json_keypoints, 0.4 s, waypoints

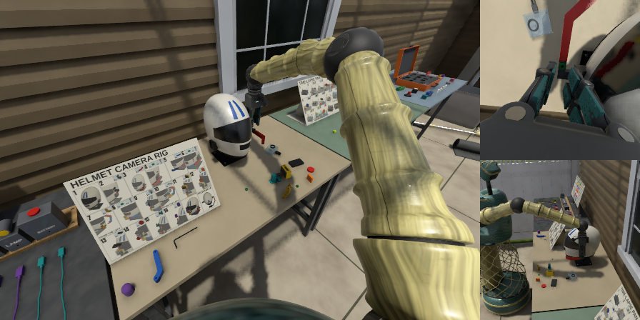R 973 -316 1007, 1 -1 -100, -19 98 -1, 24. Base. Head -15 40. Camera 133 -22 1488, 74 -19 -64, -26 -97 0
{"arm": {"points": [971.8, -315.5, 1126.7, 977.0, -337.7, 1006.9, 968.7, -295.0, 1006.5]}, "base": [0.0, 0.0, 0.000], "head": [-0.258, 0.699]}

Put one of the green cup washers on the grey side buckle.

{"arm": {"points": [971.9, -315.8, 1124.8, 977.2, -338.1, 1005.0, 968.9, -295.4, 1004.6]}, "base": [0.0, 0.0, 0.001]}
